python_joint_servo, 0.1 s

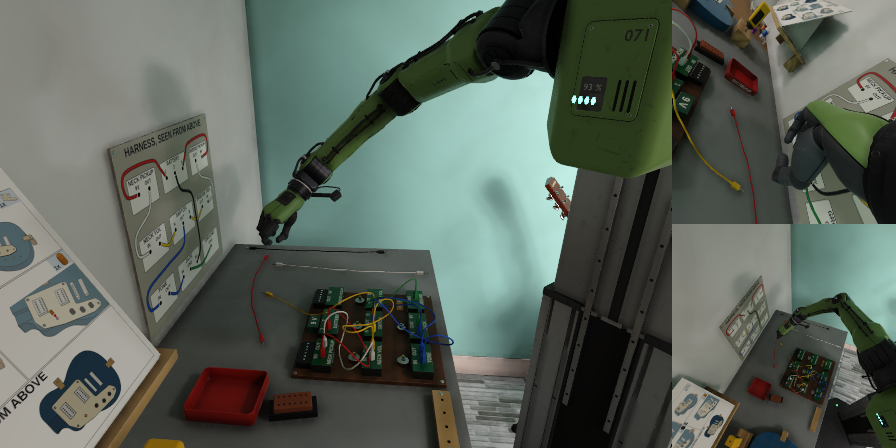R joints -41 71 60 36 43, 300 -630 961, 30 -19 -93, 89 42 20, 10, tips 17 29 106, 18 65 108, 7 44 74, -10 40 66. Torso joints 882. Base. Camera 689 270 1412, -50 -78 -38, -84 55 -2
arm.servo_j([-0.715, 1.231, 1.042, 0.633, 0.758])
arm.gripper.move(0.010)
arm.move_thumb(0.017, 0.029, 0.106)
arm.move_index(0.018, 0.065, 0.108)
arm.move_middle(0.007, 0.044, 0.074)
arm.move_ring(-0.010, 0.040, 0.066)
torso.move(0.882)
base.move(0.000, 0.000, 0.000)

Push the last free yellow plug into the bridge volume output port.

arm.servo_j([-0.687, 1.224, 1.016, 0.623, 0.613])
arm.move_thumb(0.017, 0.029, 0.107)
arm.move_middle(0.007, 0.044, 0.073)
arm.move_ring(-0.010, 0.041, 0.066)
torso.move(0.885)
